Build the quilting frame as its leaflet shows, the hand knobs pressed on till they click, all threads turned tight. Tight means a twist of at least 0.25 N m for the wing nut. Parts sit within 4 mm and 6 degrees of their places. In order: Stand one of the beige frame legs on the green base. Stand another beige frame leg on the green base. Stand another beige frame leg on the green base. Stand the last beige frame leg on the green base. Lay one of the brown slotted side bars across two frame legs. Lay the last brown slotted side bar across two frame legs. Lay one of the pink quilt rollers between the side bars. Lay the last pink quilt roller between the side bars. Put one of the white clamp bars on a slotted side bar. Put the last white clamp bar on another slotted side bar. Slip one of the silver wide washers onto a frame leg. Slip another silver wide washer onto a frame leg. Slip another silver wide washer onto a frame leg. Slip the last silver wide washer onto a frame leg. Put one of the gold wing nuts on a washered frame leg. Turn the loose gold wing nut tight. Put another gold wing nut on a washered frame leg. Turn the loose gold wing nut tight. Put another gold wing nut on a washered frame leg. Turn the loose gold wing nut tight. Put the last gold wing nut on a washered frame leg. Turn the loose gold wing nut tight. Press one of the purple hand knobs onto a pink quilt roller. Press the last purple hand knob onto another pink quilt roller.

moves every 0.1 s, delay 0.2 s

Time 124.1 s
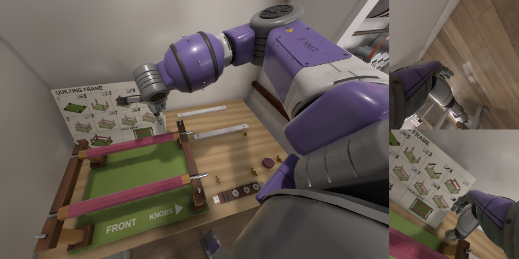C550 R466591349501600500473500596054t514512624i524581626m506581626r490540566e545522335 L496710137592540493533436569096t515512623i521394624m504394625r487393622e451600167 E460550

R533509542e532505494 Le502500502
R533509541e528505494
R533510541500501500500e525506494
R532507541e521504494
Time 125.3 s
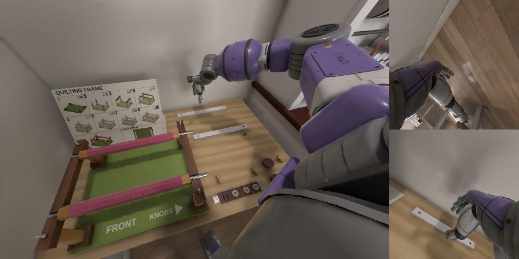C550 R505605397500600500474500597054t514512624i524581626m506581626r490540566e567528330 L496710137592540493533436569096t515512623i521394624m504394625r487393622e451601168 E460550

R509544513
R504537506
R501527501
R500514499
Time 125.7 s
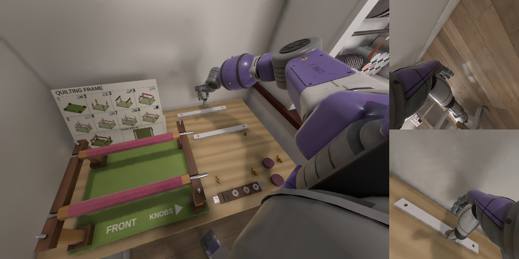C550 R511621405501600500474500597054t514512624i524581626m506581626r490540566e561535332 L496710137592539492533436569096t515512623i521394624m504394625r487393622e451601167 E460550

hold
hold
R499500500
hold
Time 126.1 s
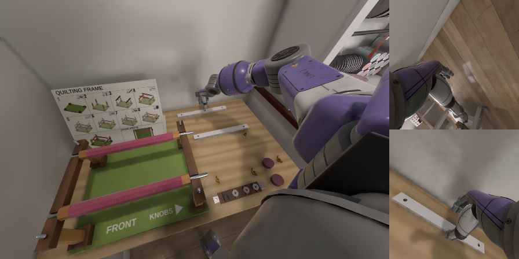C550 R511627405500600500474500597054t515512624i524581626m506581626r490540566e559539332 L496710137592540493533436569096t515512623i521394624m504394625r487393622e451601168 E460550

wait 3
R500509500t500505500i500495500m500494500
R500517500500500501500
R500522500t500505500i500494500m500494500e489510501
R500520500t500504500i500494500m500494500
R500516500t500504500i500494500m500494500
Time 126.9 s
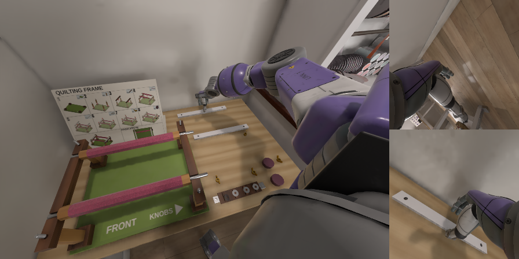C550 R511630405500600500474500597046t515516625i524577626m506577626r490540566e557541332 L496710137592540493533436569096t515512623i521394624m504394625r487393622e451601168 E460550

R500511500t500504500i500494500m500494500
Rt500504500i500493500m500494500
Rt500505500i500493500m500494500
Rt500505500i500493500m500494500
